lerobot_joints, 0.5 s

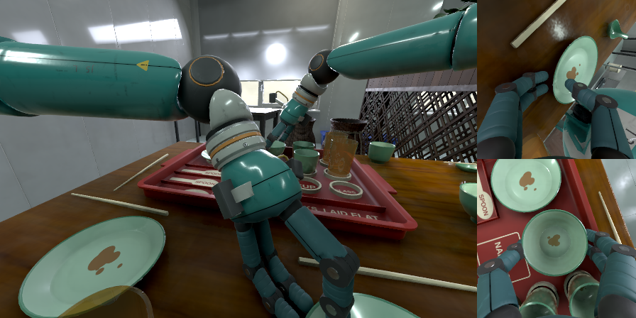R joints 97 44 -66 57 95 -59 59, 709 -98 804, 26 43 -87, 86 -50 1, 82, tips 0 -52 145, 12 48 147, -12 45 147. L joints 89 40 -74 109 -76 63 -60, 292 -65 777, -50 -41 -76, -58 -49 65, 25, tips 0 22 145, 12 -21 146, -12 -21 147. Torso joints 392. Base. Head 0 21. Camera 189 0 957, 94 0 -35, 0 -100 0
{"right_j1.pos": 96.7, "right_j2.pos": 43.7, "right_j3.pos": -65.7, "right_j4.pos": 56.9, "right_j5.pos": 95.3, "right_j6.pos": -59.1, "right_j7.pos": 59.2, "right_grip.pos": 65, "right_thumb_x.pos": 0.0, "right_thumb_y.pos": -52.4, "right_thumb_z.pos": 145.3, "right_index_x.pos": 11.5, "right_index_y.pos": 47.7, "right_index_z.pos": 146.5, "right_middle_x.pos": -11.5, "right_middle_y.pos": 44.9, "right_middle_z.pos": 146.6, "left_j1.pos": 89.3, "left_j2.pos": 39.6, "left_j3.pos": -74.5, "left_j4.pos": 109.4, "left_j5.pos": -75.8, "left_j6.pos": 63.3, "left_j7.pos": -60.5, "left_grip.pos": 20, "left_thumb_x.pos": 0.0, "left_thumb_y.pos": 21.9, "left_thumb_z.pos": 145.4, "left_index_x.pos": 11.5, "left_index_y.pos": -20.7, "left_index_z.pos": 146.3, "left_middle_x.pos": -11.5, "left_middle_y.pos": -20.7, "left_middle_z.pos": 146.7, "t1.pos": 391.7, "forward.pos": 0.0, "left.pos": 0.0, "turn_left.pos": 0.0, "pan.pos": -0.1, "tilt.pos": 20.6}

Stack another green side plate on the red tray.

{"right_j1.pos": 96.7, "right_j2.pos": 43.5, "right_j3.pos": -65.8, "right_j4.pos": 56.8, "right_j5.pos": 95.1, "right_j6.pos": -59.1, "right_j7.pos": 59.3, "right_grip.pos": 66, "right_thumb_x.pos": 0.0, "right_thumb_y.pos": -54.3, "right_thumb_z.pos": 145.3, "right_index_x.pos": 11.5, "right_index_y.pos": 49.5, "right_index_z.pos": 146.2, "right_middle_x.pos": -11.5, "right_middle_y.pos": 46.6, "right_middle_z.pos": 146.5, "left_j1.pos": 89.2, "left_j2.pos": 39.5, "left_j3.pos": -74.5, "left_j4.pos": 109.3, "left_j5.pos": -75.9, "left_j6.pos": 63.3, "left_j7.pos": -60.6, "left_grip.pos": 12, "left_thumb_x.pos": 0.0, "left_thumb_y.pos": 15.3, "left_thumb_z.pos": 145.4, "left_index_x.pos": 11.5, "left_index_y.pos": -15.7, "left_index_z.pos": 146.3, "left_middle_x.pos": -11.5, "left_middle_y.pos": -14.3, "left_middle_z.pos": 146.7, "t1.pos": 391.4, "forward.pos": -0.1, "left.pos": -0.1, "turn_left.pos": 0.0, "pan.pos": -0.1, "tilt.pos": 20.6}
